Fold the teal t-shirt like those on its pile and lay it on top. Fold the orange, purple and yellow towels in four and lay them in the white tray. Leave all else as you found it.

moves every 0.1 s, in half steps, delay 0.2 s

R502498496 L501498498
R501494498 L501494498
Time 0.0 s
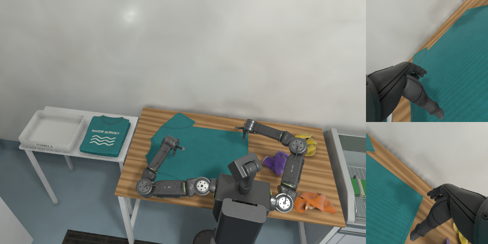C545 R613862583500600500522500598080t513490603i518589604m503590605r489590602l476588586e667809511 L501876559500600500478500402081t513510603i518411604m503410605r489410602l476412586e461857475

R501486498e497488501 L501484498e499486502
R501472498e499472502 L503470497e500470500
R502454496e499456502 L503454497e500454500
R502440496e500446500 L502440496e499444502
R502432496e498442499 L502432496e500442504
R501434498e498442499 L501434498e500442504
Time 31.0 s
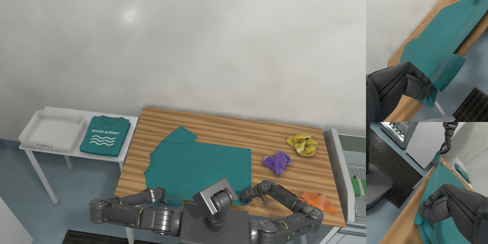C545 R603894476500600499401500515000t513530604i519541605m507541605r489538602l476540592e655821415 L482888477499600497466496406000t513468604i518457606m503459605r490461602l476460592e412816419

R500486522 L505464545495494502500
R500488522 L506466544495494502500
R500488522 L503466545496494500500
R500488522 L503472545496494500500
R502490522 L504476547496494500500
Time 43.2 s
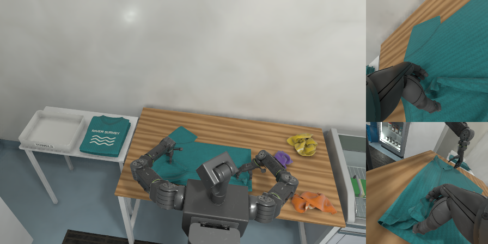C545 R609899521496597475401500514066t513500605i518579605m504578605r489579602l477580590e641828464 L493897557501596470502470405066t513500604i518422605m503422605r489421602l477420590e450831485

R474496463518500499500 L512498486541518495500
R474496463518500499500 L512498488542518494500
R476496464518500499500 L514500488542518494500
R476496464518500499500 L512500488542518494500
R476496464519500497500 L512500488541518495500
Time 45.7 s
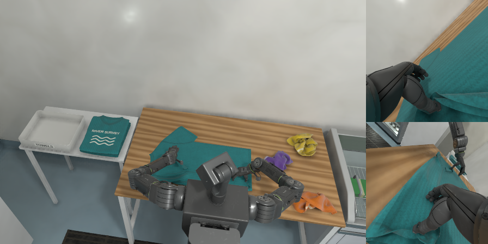C545 R603904522500600500401500514066t513500605i518579605m504578605r489579602l477580590e646829458 L502901567506596527478528406066t512500604i518422605m503422605r489421602l477420590e448839478

R503500529 L504502528
R503500529 L506502528
R503500529 L506502528
R501500529 L506502528
R501496529 L505498530
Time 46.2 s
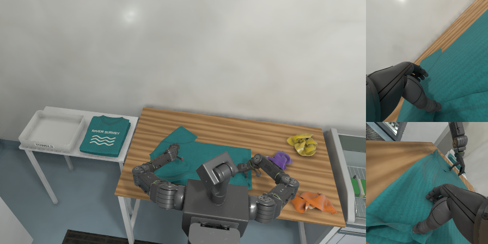C545 R605904528500600500401500514066t513500605i518579605m504578605r489579602l477580590e642830463 L503901573506596527479528406066t512500604i518422605m503422605r489421602l477420590e453838482

R501478529t500501499 L503480529
R501456529 L503458529
R503440529 L501444529
R501434529t500499500 L501436529
R501432529 L501434529
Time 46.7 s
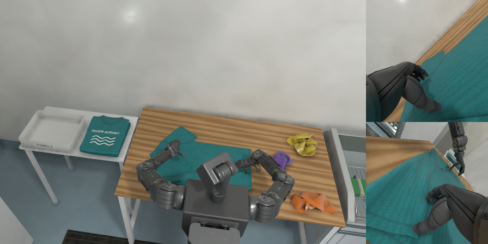C545 R606901535500600500401500514065t513501604i518579605m504578605r489579602l477580590e637829467 L505899579506596527479528406066t512500604i518422605m503422605r489421602l477420590e457836486

R500436526e499468519 L502438527
R499454519 L501456518
L500476511
hold
hold
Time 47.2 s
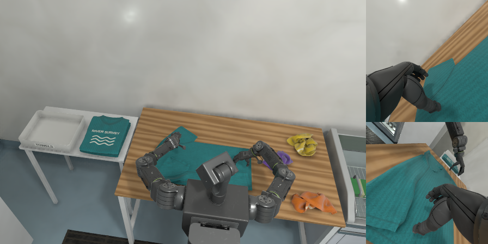C545 R606889541500600500401500514066t513500604i518579605m504578605r489579602l477580590e637823471 L505886585506596527479528406066t512500604i518422605m503422605r489421602l477420590e456830490

hold
hold
R502494494500516500500t500507500i500494500m500494500r500495500l500495502 L498498499496498498500t500494500i500506500m500506500r500506500l500505502e516488513
R506488492502532501500t500511500m500489500r500490500l500490502 L498492499494494500500t500489500i500511500m500511500r500511500l500510502
R511484489502544501500t500506500i500494500m500495500r500490500 L499488497494492500500t500491500i500504500m500502500r500506500l500505501
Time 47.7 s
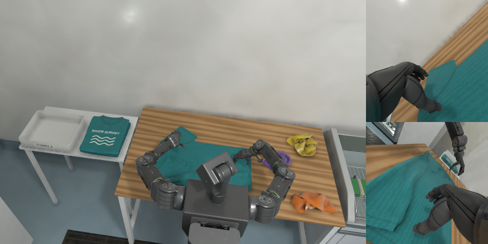C545 R606887542500600500401500515066t513500604i518578605m504578605r489579602l477580590e637822471 L506885586506596527479528406066t512500604i518422605m503422605r489421602l477420590e457829490

R511482489502548501500t500505500i500494500m500495500r500496500l500495500 L499486497493492501500t500499500i500501500m500501500r500501500l500502500
R511482489500550500500i500498500m500499500r500497500l500499500 L499486497491490501500t500497500i500503500m500503500r500503500l500502500
R508482490500550500500t500513499i500493500m500496500 L496488498491490501500t501489499i500507500
R508482490500550500500t500501500i500499500m499500500 L497488501491490501500t500498500i500502500m500502500r500502500l500502500
R508482490501550503500t500511499i500492500m500496500 L497486501491490501500t500497500i500502500m500501500r500501500l500501500
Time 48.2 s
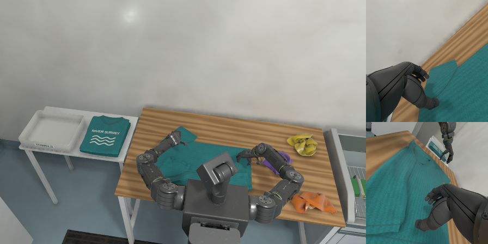C545 R609884540500600501410500544048t513509604i518570605m504569605r490569602l477570592e645820464 L506882585504597522484523404049t513491604i518430605m503429605r489429602l477429592e457826491

R509482489501550503500t500496500i500501500m500499500 L498486499491490501500t500504500i500499500m500501500
R509482489501550503500i500501500e534476466 L496486498491490501500t500502500
R507482488500550500500i500503500m500501500 L498488499491490501500
R506482490500550500500 L498486499491490501500
R506484490500550500500 L498486499493490501500
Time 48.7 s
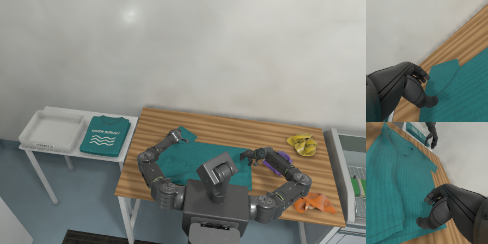C545 R612881539500600501431499573041t513513604i518567605m503567605r490568602l477570592e652816458 L506879585502599516491517402044t513489604i518432605m503432605r489431602l477430592e458824493

R506484490501550503500 L499488497492490499500
R509484489501550503500 L499488497492490499500
R509482489501550503500 L498488499491490501500
R508482490500550500500 L498486499493490501500
R508484490500550500500 L496486498491490501500
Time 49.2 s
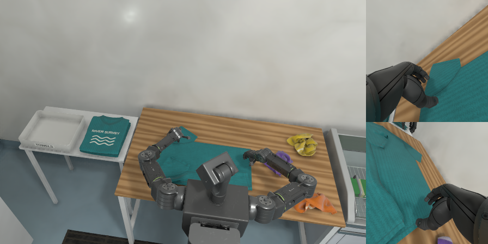C545 R615877538500600502461498592044t513511604i518568605m503568605r490568602l477570592e656812454 L506876585502599511498511401044t513489604i518432605m503432605r489431602l477430592e460823494

R508484490500550500500 L496488498491490501500
R508484490500550500500 L498488499491490501500
R508482490500550500500 L498486499491490501500
R508484492502548501500 L499486497493492501500
R505490493502536501500 L499492497496494500500
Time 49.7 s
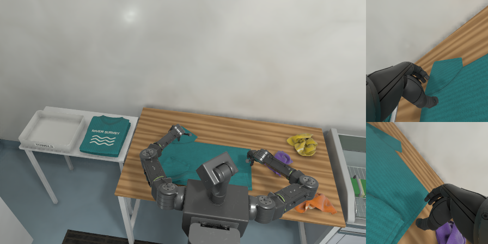C545 R617873536500600502495498600044t513511604i518568605m503568605r490568602l477570592e657813452 L506874585500600505505505400044t513489604i518432605m503432605r489431602l477430592e462821496

hold
L498500499
hold
hold
hold
